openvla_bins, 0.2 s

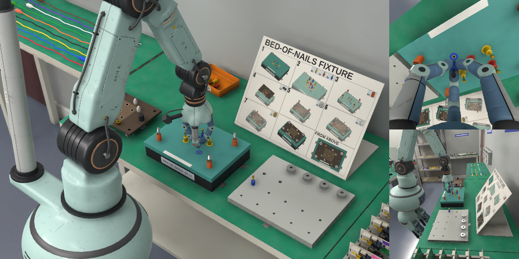R 11 34 1800, 6 76 64, 14 -64 75, 7, tips 0 -11 147, 10 6 146, -10 6 147. Base. Camera 2081, -5 -77 -64

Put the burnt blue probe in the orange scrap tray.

127 114 120 128 128 128 0 128 127 128 129 129 129 126 129 129 128 128 128
